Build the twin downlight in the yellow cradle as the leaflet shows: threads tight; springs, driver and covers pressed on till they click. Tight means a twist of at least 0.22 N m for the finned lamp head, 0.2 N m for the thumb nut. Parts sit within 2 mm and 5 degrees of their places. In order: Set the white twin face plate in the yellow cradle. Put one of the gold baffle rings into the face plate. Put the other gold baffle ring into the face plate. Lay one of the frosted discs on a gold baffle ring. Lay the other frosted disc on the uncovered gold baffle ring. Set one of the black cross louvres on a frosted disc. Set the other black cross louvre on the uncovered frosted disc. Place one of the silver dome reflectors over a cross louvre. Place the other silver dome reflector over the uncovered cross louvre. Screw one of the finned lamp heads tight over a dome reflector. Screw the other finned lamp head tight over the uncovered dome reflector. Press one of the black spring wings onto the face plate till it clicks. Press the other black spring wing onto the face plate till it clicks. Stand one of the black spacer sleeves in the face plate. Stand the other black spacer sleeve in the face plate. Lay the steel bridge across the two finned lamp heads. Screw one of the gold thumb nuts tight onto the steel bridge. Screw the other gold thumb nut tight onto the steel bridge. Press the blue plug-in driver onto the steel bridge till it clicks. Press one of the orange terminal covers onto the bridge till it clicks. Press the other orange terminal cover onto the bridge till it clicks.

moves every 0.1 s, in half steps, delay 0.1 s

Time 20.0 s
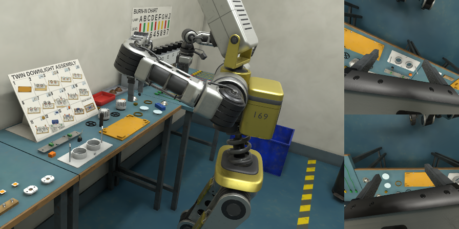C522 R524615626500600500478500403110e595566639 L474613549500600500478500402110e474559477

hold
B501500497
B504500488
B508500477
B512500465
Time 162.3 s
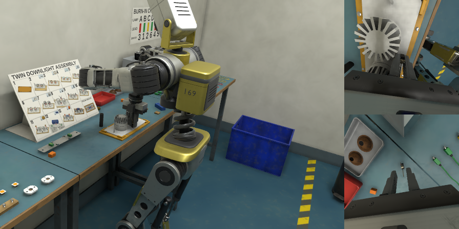C522 R467660737492599514587500549025e524601680 L470674609500600500590500457009e429601553

L500508500
L500508500
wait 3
L500504500
L500502500
L500500500
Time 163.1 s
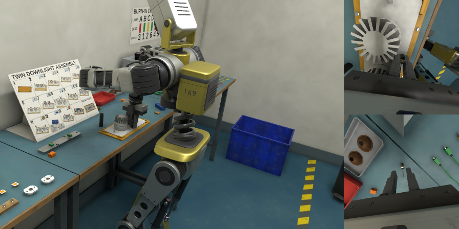C522 R467660736492599514587500549025e524601680 L471675609500600500590500456009e429602553

hold
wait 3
L500500500498500501515
L500500500498500501508
hold
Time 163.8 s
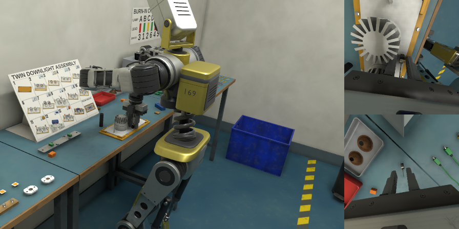C522 R467660736492599514587500549025e524601680 L471675609500600500590500457024e429602553

hold
R500504500 L500486500
R502514499500502500500 L500460500
R501526497 L497432499
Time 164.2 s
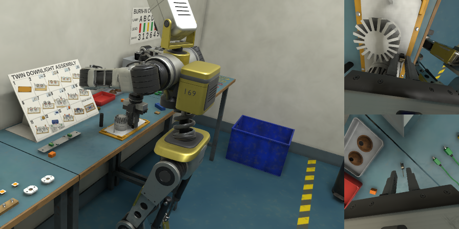C522 R467660737492599514587500549025e524601680 L471673609500600499590500457017e429601553

R501534497 L493406494
R500540500 L474406478
R500550500 L448430454
R497550499 L424458433
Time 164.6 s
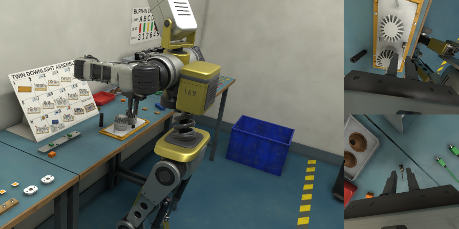C522 R467668736492599514587500548025e523603679 L467654606499600500590500456017e425592551

R498542501 L414482424
R500530500 L410494419
R500520500 L410498419
R500512500 L408498420
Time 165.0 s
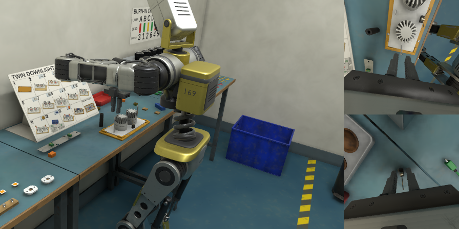C522 R467677736492599513588500548025e520607677 L448650589500600500590500456017e413587530

L408498420
R500500500500500500476 L410496419
L410496419
L408496420
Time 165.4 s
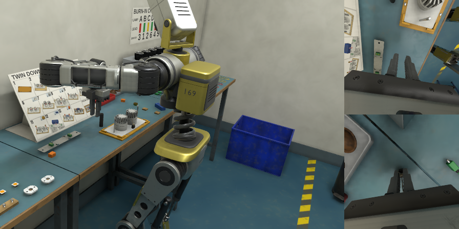C522 R467678736492599514588500548010e519607677 L428649572500600500590500456017e409585506

L409496422
L412496423
L418498427
L434504442
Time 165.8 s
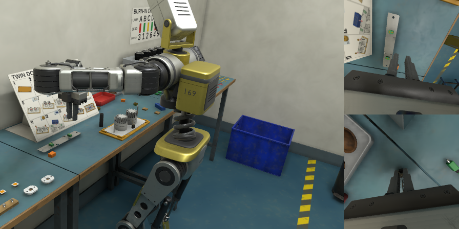C522 R467678736492599514587500548010e519607677 L411649557500600500590500456017e413584485

L460516464
L480518482
L493510494
hold
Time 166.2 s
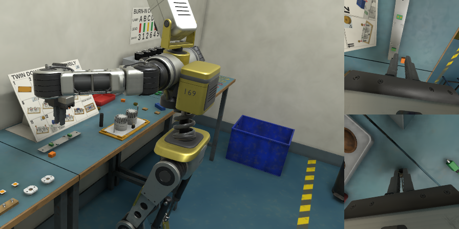C522 R467678736492599514588500548010e519607677 L401651548500600500590500456017e415584478

hold
hold
L500500500
R500496500
R501472497
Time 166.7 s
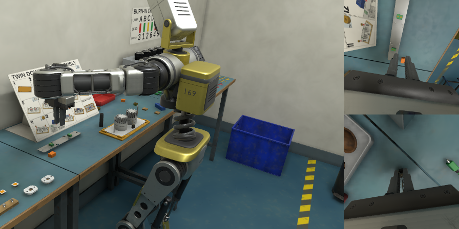C522 R467678736492599514588500548010e519607677 L401651548500600500590500456017e415584478

R498446490500496500500
R494434462500480500500
R489438427500460500500
R486458400500446500500
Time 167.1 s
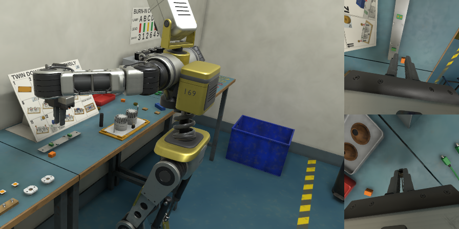C522 R466666730491599514582500557010e526604679 L401651548500600500590500456017e415584478

R483480386497438499500
R483490380497436499500
R482490378497436499500
R482490378498436501500
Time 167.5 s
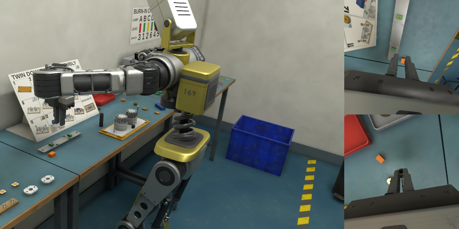C522 R463661706486599508548499588010e538599680 L401651548500600500590500457017e415584478

R483492380498436501500
R483492380497436499500
R482490378499436498500
R482490378500434500500
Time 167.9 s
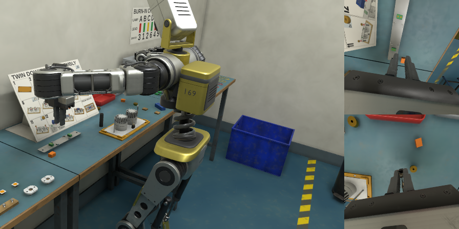C522 R459659680484599501502500600010e540598680 L401651548500600499590500456017e415584478

R483490380498436501500
R485490381497436499500
R485490381499436498500e449522496
R484488382500438500500
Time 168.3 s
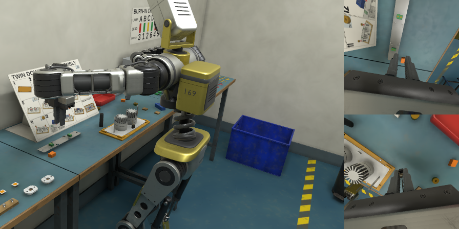C522 R456657654486599493455500589010e534603679 L401651548500600499590500456017e415584478

R485488381498438501500
R486494383498434501500
R487506391500436500500
R489532418500456500500
